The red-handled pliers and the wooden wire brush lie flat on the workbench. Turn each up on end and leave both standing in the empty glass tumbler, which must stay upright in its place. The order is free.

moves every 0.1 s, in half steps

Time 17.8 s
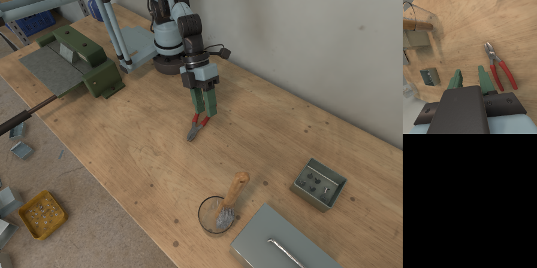C556 R498626349514587453432543559044

R497532567501480540540
R496542576502476547535
R497548575504474548500
R497550564505476544500
R494548547506480537500
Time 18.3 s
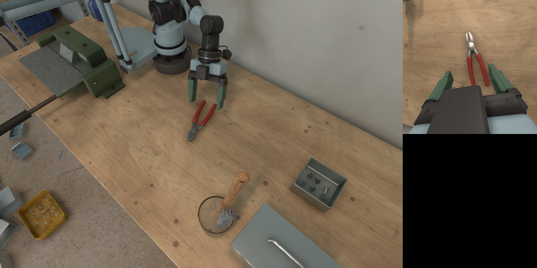C556 R497637366489589455410511543086

R495538528506486525500
R496526516506492517500
R499514507
hold
R500500500500500500500
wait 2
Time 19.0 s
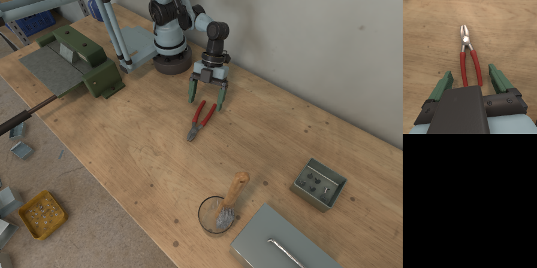C556 R496642369482588457408500539086

R500510497
R497520494
R497530492
R496532490500498500482
R496526493
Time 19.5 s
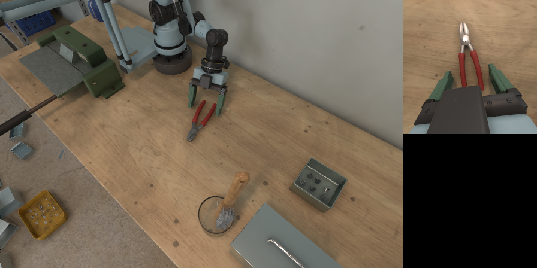C556 R495647368482588457408500538086

R497516497
R499508499
hold
hold
R501500501500500500471
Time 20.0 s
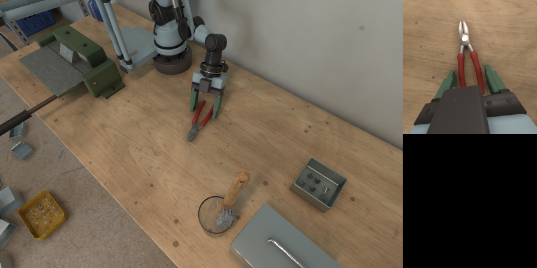C556 R495649367482588457407500538068

hold
R500500500
hold
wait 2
R500488497
R500474494500502497500
